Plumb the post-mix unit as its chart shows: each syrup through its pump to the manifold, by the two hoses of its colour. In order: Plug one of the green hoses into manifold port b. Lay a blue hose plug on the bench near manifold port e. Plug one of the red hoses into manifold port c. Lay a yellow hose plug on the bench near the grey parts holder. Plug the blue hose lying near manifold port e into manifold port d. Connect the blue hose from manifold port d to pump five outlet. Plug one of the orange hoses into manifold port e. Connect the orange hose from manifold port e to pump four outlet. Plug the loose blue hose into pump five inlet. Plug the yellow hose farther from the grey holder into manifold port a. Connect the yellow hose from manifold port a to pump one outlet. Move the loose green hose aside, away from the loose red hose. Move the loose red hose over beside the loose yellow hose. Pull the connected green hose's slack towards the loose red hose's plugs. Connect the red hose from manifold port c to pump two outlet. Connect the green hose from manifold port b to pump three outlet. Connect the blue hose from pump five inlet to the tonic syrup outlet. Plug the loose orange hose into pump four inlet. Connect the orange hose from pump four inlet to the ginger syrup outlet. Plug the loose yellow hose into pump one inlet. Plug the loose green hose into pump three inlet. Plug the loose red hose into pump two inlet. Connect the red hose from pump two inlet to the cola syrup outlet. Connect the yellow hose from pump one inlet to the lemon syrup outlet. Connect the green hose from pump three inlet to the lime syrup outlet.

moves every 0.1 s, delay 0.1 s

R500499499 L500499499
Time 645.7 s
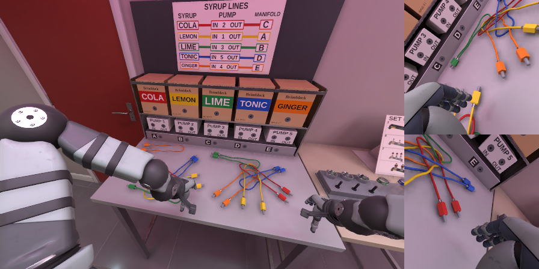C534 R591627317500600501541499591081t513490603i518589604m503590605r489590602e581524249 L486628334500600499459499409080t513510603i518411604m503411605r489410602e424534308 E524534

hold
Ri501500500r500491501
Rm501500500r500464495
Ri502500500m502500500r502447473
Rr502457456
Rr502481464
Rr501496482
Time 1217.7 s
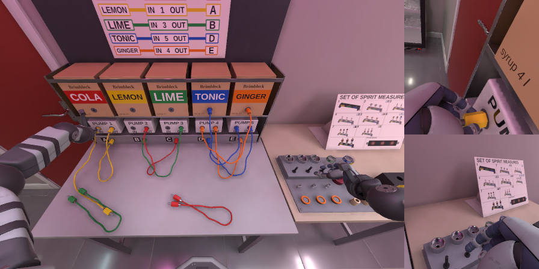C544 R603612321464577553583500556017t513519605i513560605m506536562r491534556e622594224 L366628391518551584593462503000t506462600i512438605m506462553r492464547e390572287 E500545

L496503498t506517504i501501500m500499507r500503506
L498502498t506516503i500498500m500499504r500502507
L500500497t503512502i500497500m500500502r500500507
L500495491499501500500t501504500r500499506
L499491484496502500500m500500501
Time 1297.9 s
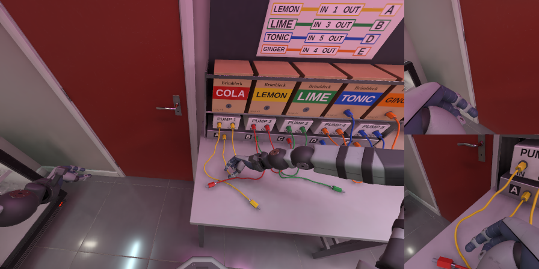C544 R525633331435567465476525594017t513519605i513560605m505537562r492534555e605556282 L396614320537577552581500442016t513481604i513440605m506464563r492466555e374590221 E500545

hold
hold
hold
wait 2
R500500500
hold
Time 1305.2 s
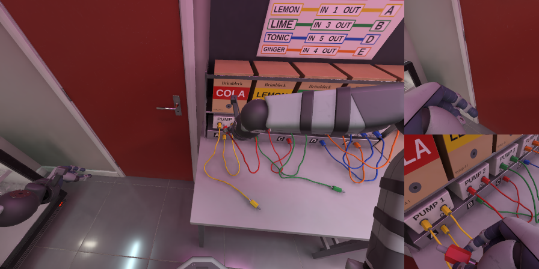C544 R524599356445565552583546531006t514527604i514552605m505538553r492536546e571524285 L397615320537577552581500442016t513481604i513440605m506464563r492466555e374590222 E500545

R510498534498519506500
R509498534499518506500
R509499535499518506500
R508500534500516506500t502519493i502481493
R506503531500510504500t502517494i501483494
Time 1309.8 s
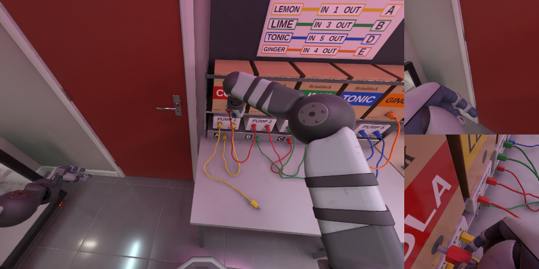C544 R530600391458565564580559492005t512527604i513552605m505538553r492536546e550541300 L397615319537577552581500442016t513481604i513440605m506464563r492466555e374590221 E500545

R501499502502501500500
R502499502504502500500t503514496i502484494
R501500503505504500500t504515495i503482493
R501500503506505500500t506518494i504480492
R500500503505503500500t507521492i504477490
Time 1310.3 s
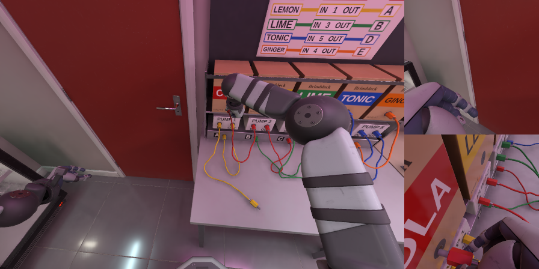C544 R530600393461562569580559492005t509527604i513552605m505538553r492536546e549542302 L397614320537577552581500442016t513481604i513440605m506464563r492466555e374590222 E500545

Rt507524490i503475488
Rt507528487i502472486
R501499502t508530485i504469483
hold
Rt509528486i506471485
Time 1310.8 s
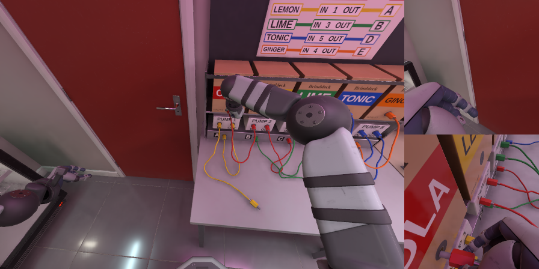C544 R530601394463560571580559492004t507529603i513552605m505538553r492536546e549542301 L397615320537577552581500442016t513481604i513440605m506464563r492466555e374590222 E500545

Rt509526488i505473487
Rt509525490i505474488
R500499499502501500500t508522491i504476489
R499499496505504499500t508521492i504478491
R499499493509506499500t507520493i503479492
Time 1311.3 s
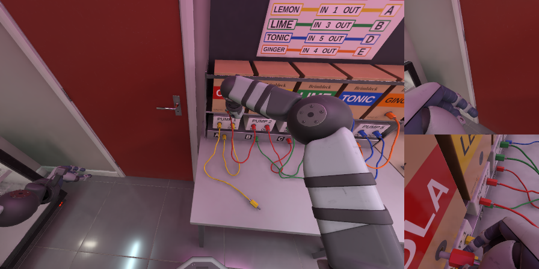C544 R530601393464558573580559492004t507529603i514552605m505538553r492536546e549541301 L397615320537577552581500442016t513481604i513440605m506464563r492466555e374590222 E500545

R498500489512508499500t507518494i502480492
R499499487512509499500t507512497i501486496
R499499489509507499500t506508498i499491497
R499500493506504499500t505508499i501492498r500500501
R500500497503502500500t504507499i501493498m500500501
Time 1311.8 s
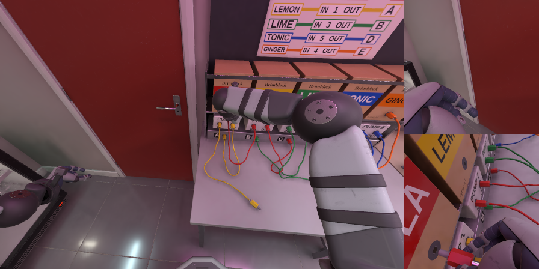C544 R529600389476544586580559492006t509527604i513552606m505538553r492536546e550539300 L397615320537577552581500442016t513481604i513440605m506464563r492466555e374590221 E500545

Rm500500502r500500502
Rt503507498i501493498m500499502r500499502
Ri501494498m500499502r500499502
Rt502506498m500499502r500499502
Rm500500502
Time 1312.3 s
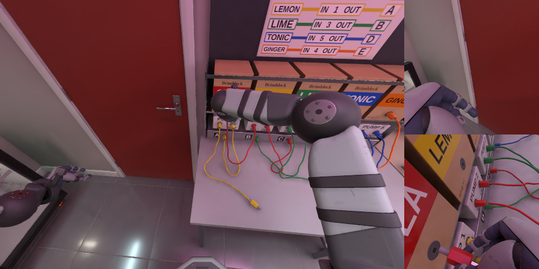C544 R529600389477543587580559492006t511526605i513553606m505537555r492535549e550539300 L397615319537577552581500442016t513481604i513440605m506464563r492466555e374590221 E500545

Rt502509498i501490497
Rt502513497i502487496m500501499r500501499
Rt502516495i502484494r500501498
Rm500500498
Rt503514496i502485495m500500498r500501498
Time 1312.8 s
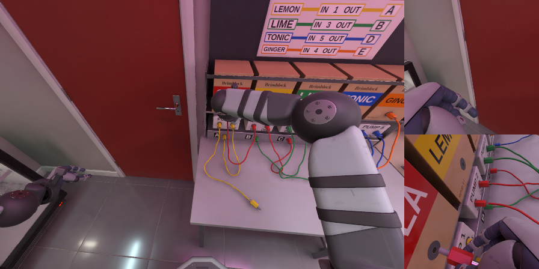C544 R529600389477543587580559492005t510527604i514552606m505537555r492536549e550539300 L397615320537577552581500442016t513481604i513440605m506464563r492466555e374590221 E500545

Ri502486496
R502499499498499502500t503513496
R503499500494497504500t504512497i501487496
R504499502491495507500t503510497i500489496
R504499503488494509500t503508498i500491497
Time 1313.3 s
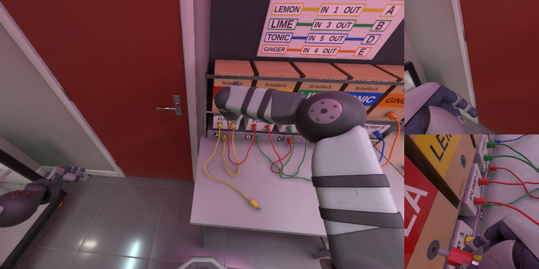C544 R530600389472547584578562491005t510527605i514552606m505537553r492536547e552539300 L397615320537577552581500442016t513481604i513440605m506464563r492466555e374590221 E500545

R504499503487492510500t503507498i501493498m500500501r500499501
R504499503488491511500i501493498
R504499502490493509500m500500502r500499502
R503499501492494507500t502508498i501491498
R502499500496496504500t502510497i502490497
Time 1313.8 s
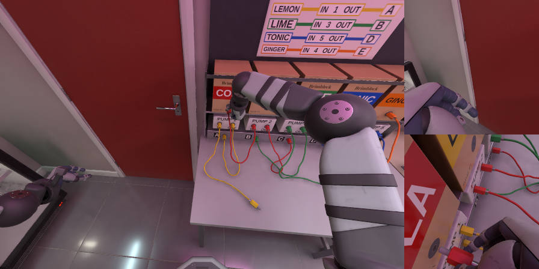C544 R530600391454556569569572487006t511527605i513553606m505537554r492535548e557540300 L397615319537577552581500442016t513481604i513440605m506464563r492466555e374590221 E500545

Ri502489496m500500499r500501499
Ri501489497m500500498
Ri501490497
Rt502513496i501487496r500500499
hold
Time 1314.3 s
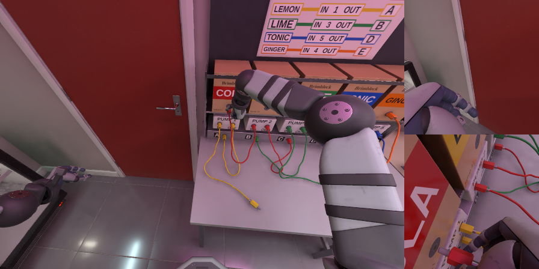C544 R530600391450557565567574487006t510527604i513553606m506537553r492536548e558541301 L397615319537577552581500442016t513481604i513440605m506464563r492466555e374590221 E500545

Rt503512497
Rt503511497i502488496
hold
Rm500501499
Rt503511497i502489497
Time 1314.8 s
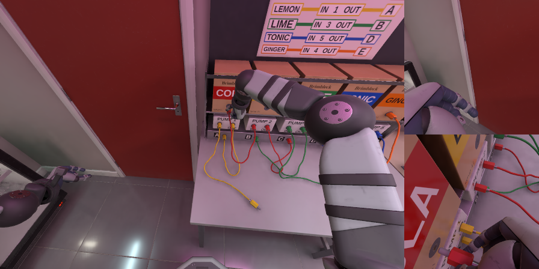C544 R530600391450557565567574487006t510527604i513552606m506537553r492536547e558541301 L397615319537577552581500442016t513481604i513440605m506464563r492466555e374590221 E500545

hold
hold
R501499500500501500500t502510498i501490497
R501499501500503500500t502509498
R500500501500503500500i501491497m500499501
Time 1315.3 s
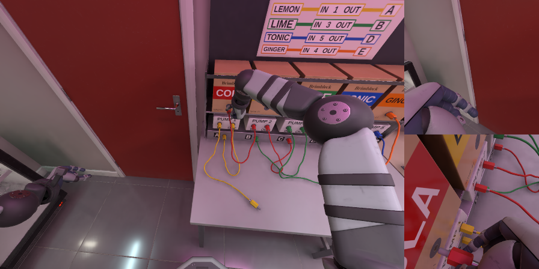C544 R530600391451557566566573486006t510527605i513552606m506538552r492536547e557541301 L397615319537577552581500442016t513481604i513440605m506464563r492466555e374590221 E500545

R500500500501503500500t503508498i501492498
R501500501t502507498i500493498m500499502r500499501
R502499503m500500502r500499502
R503499503501502500500t502506499i501493498m500500503
R502499502503504500500r500500502
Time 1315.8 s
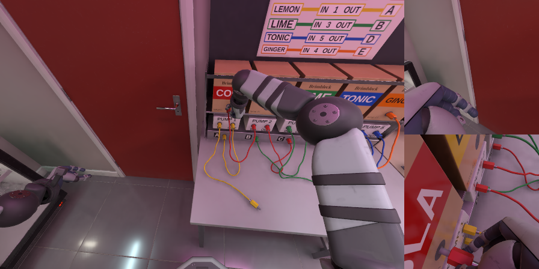C544 R530600393453556568566574484006t510527605i513553606m506537555r492535549e555543301 L397615319537577552581500442016t513481604i513440605m506464563r492466555e374590221 E500545

R502499501505505499500t502507498i501492498
R502498501506506499500
R501498501505505500500t502508498
Rt503509498i502489497m500500499r500500499
Rt503511497i502486495m500500498r500500498
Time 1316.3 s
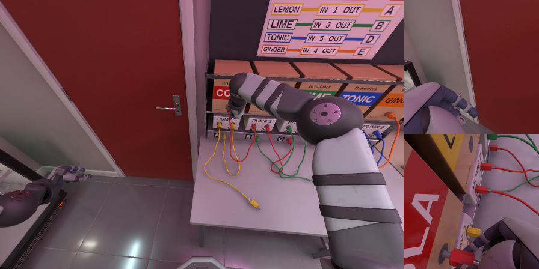C544 R531600394460551576565574484006t509527604i513553606m506537556r492535550e555543302 L397615320537577552581500442016t513481604i513440605m506464563r492466555e374590222 E500545

R502499500500500500500t504512497i503485495
Rm500500498r500501498
Rt504515495i503483494
Rt504514496i502484495
Ri502485495m500501499
R501498501501501500500t505520492i504477490
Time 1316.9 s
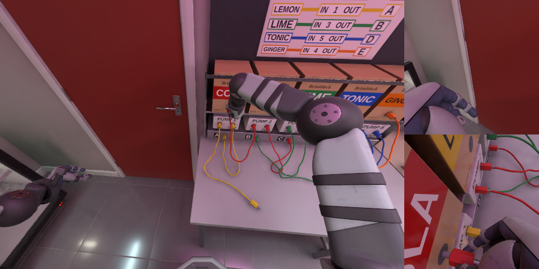C544 R531600394460552576565574484005t509528604i513553606m506537554r492536547e555543302 L397615320537577552581500442016t513481604i513440605m506464563r492466555e374590221 E500545

R501498501504504500500t507534482i507464479m500500501r500499501
R500498501507506500500t510545469i511456465
R500497502508508499500t511544468m499500500r499500500
R499496503509510499500i511455465m500500499
R499496503511511499500r500501499
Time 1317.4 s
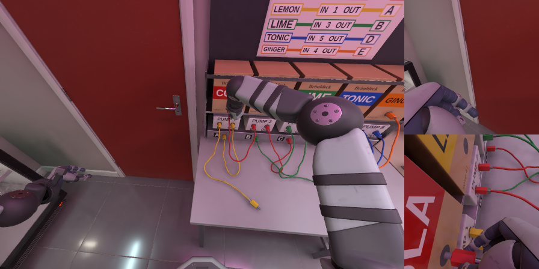C544 R531600395467546582565575484002t507532603i513555606m505538554r492536548e554543302 L397615320537577552581500442016t513481604i513440605m506464563r492466555e374590222 E500545

R499496505512511499500t513539471
R500495507508507500500
R502494509
R501495508
R500494510
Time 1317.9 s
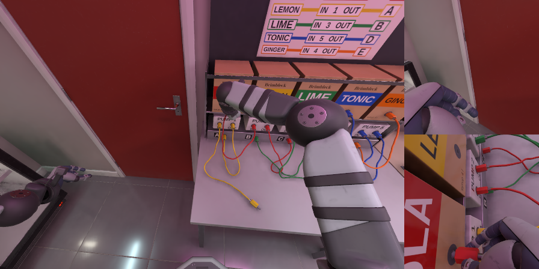C544 R530599397479536591563576484000t507537601i512560606m506537553r491537548e550544303 L397615320537577552581500442016t513481604i513440605m506464563r492466555e374590222 E500545

R500494511502501500500
R500494512t513534474i513447464
R501494513
R502494514
R502494514
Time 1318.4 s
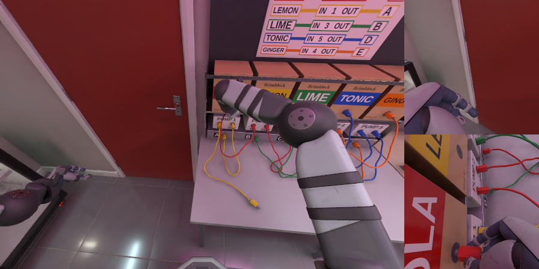C544 R529598399480537591564575483000t506540600i511563606m506537553r492537548e547546304 L397614320537576553581500442016t513481604i513440605m506464563r492466555e374590223 E500545

R502494515
R503494515
R503494515
hold
Rt514529477
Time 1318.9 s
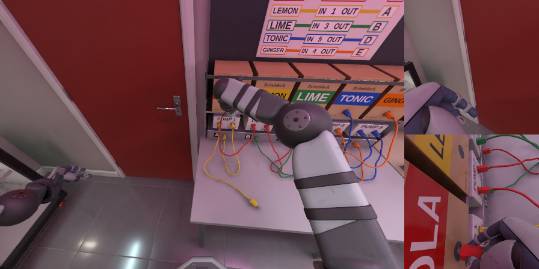C544 R529597400480538590563575483000t505542599i511565605m506538553r492537548e546546305 L397614321537576553581500442016t513481604i513440605m506464563r492466555e374590224 E500545

hold
hold
R504498509
R506502503t514529478i513444467
R507505499t511520488i510452479m500500502r500499501
R507506495t507498500i504474494m500500504r500499504
